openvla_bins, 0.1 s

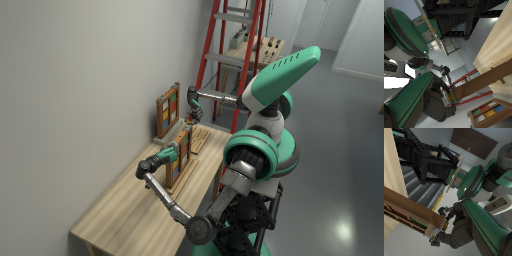R -11 -35 1370, -51 69 -52, 86 35 -37, 18, tips 15 24 125, 15 70 125, 6 43 74, -10 40 66, -22 39 60. L -111 101 1190, -8 -42 90, -100 0 -9, 19, tips 15 -23 124, 15 -71 125, 6 -43 74, -10 -40 66, -22 -39 59. Base. Camera 1158, 5 -78 -62

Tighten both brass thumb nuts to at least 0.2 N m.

128 128 128 128 128 128 28 128 129 128 128 127 128 128 128 128 128 128 128 128 128 128 128 128 128 128 128 128 35 128 127 128 128 129 128 128 128 128 128 128 128 128 128 128 128 128 128
